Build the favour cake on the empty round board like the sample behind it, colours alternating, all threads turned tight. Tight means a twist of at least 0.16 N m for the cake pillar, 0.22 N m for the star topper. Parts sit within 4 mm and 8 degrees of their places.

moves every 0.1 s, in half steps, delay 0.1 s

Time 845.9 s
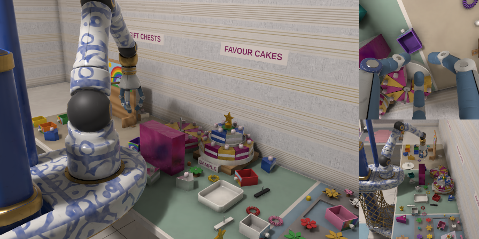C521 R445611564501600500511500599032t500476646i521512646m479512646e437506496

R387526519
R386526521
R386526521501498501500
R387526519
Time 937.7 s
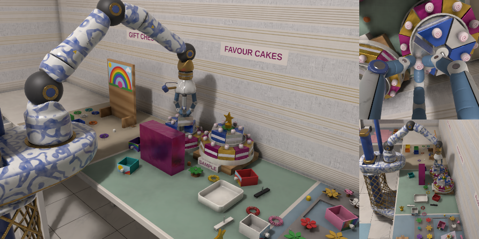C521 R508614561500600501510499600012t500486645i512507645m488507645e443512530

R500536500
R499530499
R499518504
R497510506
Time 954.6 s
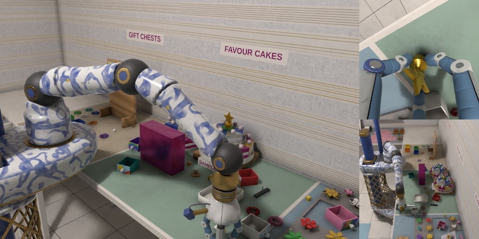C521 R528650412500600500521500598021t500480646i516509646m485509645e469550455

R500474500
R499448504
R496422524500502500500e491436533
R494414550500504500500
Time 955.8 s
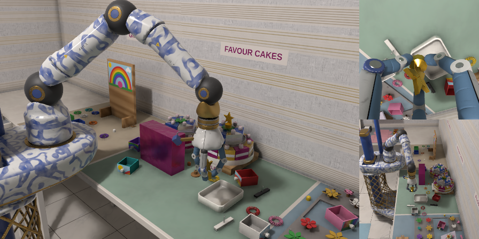C521 R521619459503600497535501594021t500480646i516509646m484509645e457512489

R483458622500512500500e459462572
R483458622499510499500e456468569
R481458623500510497500e455470562
R481460621501510499500
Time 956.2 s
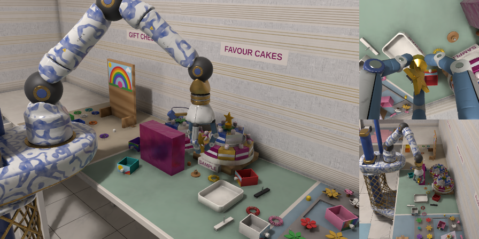C521 R518611482504600496542502591021t500480646i516509646m484509645e450506500

R481466621500512500500
R483476622500512500500
R483486628500512497500
R483496628500510497500
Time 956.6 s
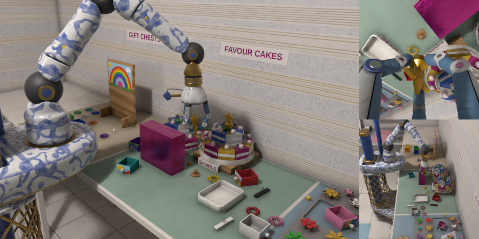C521 R514605511506600495551501586021t500480646i516509646m484509645e439501513

R482506629500510497500
R480512628501512499500
R481518626500512497500
R481522623500512497500
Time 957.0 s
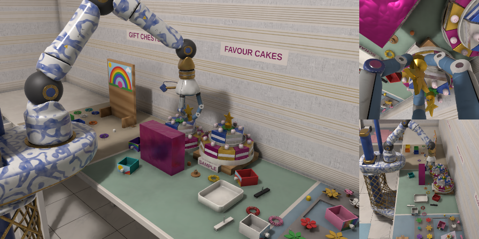C521 R510606534507600495557501582021t500480646i516509646m484509645e437503522

R483524622500510497500
R483526622501508499500e491540564
R484526615
R485526605501502499500t500513494m512491493
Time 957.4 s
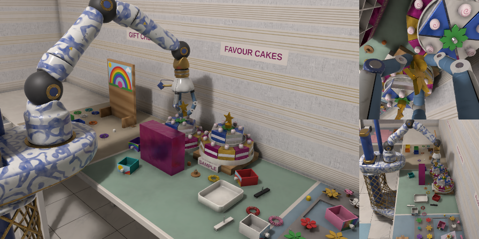C521 R506612560508599493562500578021t500480646i516509646m484509645e435510535

R489528572
R494528541
R499516516
R500504506
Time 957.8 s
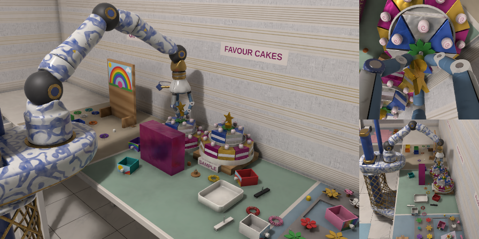C521 R504617574508599493563500578021t500480646i515509646m484509645e435518544

R500500500
hold
Ri487490492
hold
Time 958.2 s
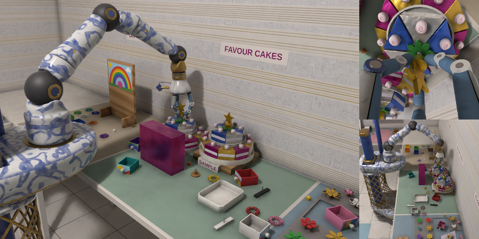C521 R504618574508599494563500578021t500480646i515509646m484509645e435518544

hold
R500498497
hold
hold
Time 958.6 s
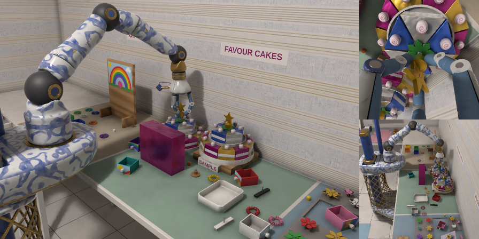C521 R504617573508599494563500578021t500480646i516509646m484509645e435518544

R500500500
hold
R500500500500500506500
R500502500500500511500
R503506500500500511500
R500508500502500507500
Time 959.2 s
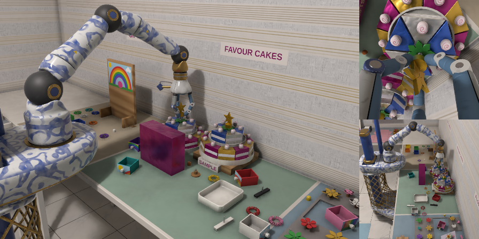C521 R504618573503600494562503578021t500480646i516509646m484509645e437519543

R500508500
hold
R500504500
R500504500
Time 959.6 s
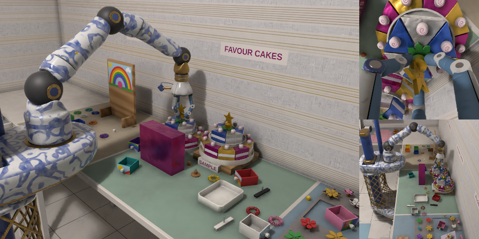C521 R504619574501600494562503578021t500480646i516509646m484509645e439520543

R500506500
R500508500
R500510500i488490493m512490493
R500512500
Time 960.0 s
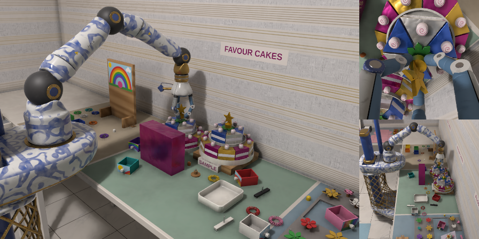C521 R504620574502600495562503578021t500480646i515508645m484508645e439521543

R500512500
hold
Ri489491494
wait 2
R500508500
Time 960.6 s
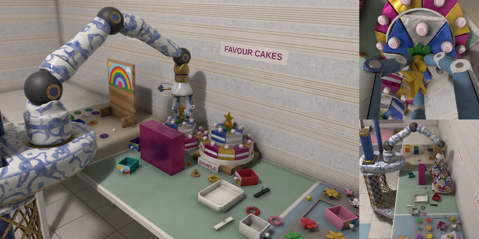C521 R504620574502600495562503578021t500480646i515508645m484508645e439521543

R500502500
R500496500
R499488499
hold
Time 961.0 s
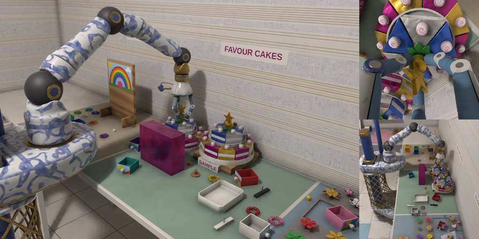C521 R504619574501600495562503578021t500480646i515508645m484508645e439521543

R500494500
hold
hold
R499502501502500504500
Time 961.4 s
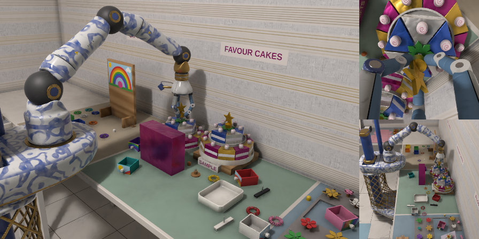C521 R504618574501600494562503578021t500480646i515508645m484508645e438520543

R499504504503500506500
R500504503
R500504500501500501500
hold
